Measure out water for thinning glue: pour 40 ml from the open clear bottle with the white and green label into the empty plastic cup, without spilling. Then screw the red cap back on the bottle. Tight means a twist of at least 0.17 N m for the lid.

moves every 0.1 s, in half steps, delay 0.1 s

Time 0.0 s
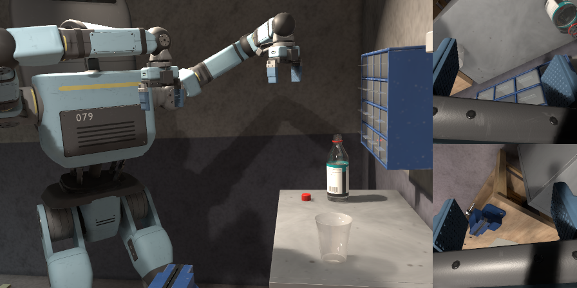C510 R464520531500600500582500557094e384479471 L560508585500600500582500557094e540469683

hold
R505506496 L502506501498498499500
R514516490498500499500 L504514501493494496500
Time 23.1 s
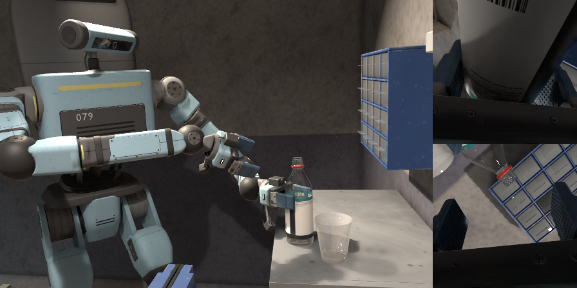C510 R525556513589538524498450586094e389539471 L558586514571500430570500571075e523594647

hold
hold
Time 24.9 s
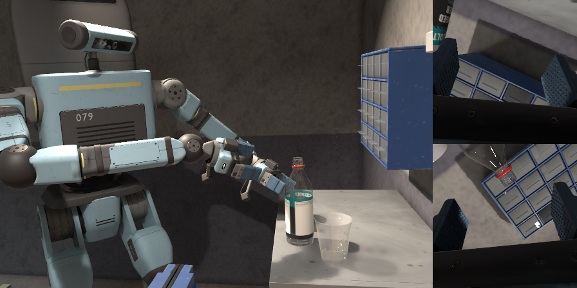C510 R527559513593530523491459591094e388544472 L556590555572549451543524587094e526582676

R503510499489500488500 L547520600510460561500
R503512499489500488500 L545524599510458561500
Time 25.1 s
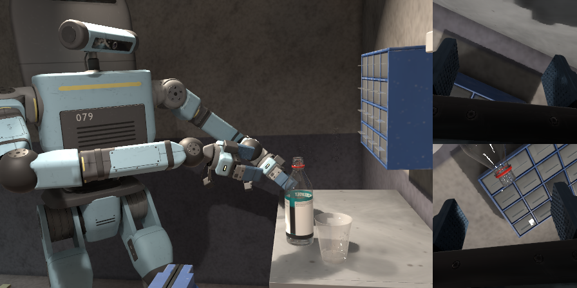C510 R527560513594526522488464593094e388547473 L561592566564567463524529593094e528577681

R503510499490500486500 L544526601511456560500
R503510499488500485500 L543530602511452560500
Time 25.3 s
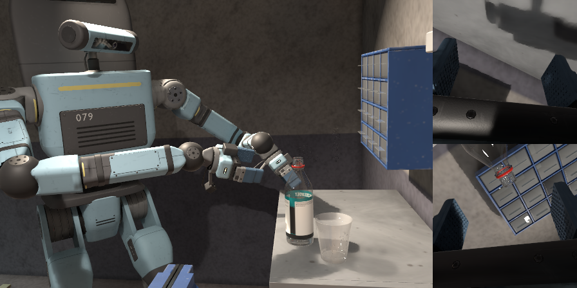C510 R527561513595524521487467594094e388551474 L564594574556578471507530595094e528574686

R504512501487500487500 L541534601511450560500
R506510499489500488500 L539534597511452557500
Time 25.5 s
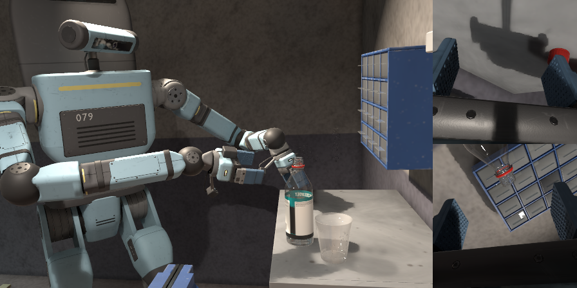C510 R528562513596518520485474595094e387555476 L570598588536592486479523595094e527572690

R503510499490500489500 L537532589512456551500
R503508499491500492500 L530526572510462540500e497498505
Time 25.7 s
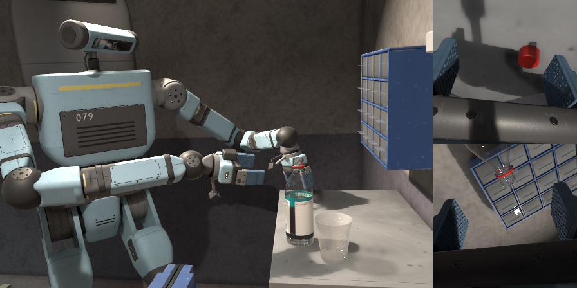C510 R528563513597515520484479596094e387559477 L574602599518598494459513590094e525573692

R503504499494500494500 L519516548506474528500
R500502500498500496500 L510508528503486517500
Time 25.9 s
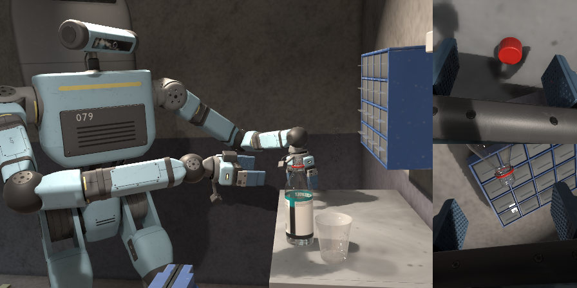C510 R528564513597513519483482597094e387561479 L576604604507600498448506586094e525573692

L505504510503494507500
hold
